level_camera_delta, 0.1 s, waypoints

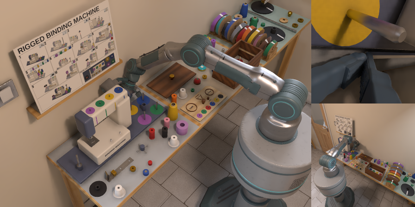R -196 1323 1176, -42 83 -36, -55 -55 -63, 0. Base. Camera 1341, 0 74 68, 100 0 0

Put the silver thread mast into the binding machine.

R470500467504498502500
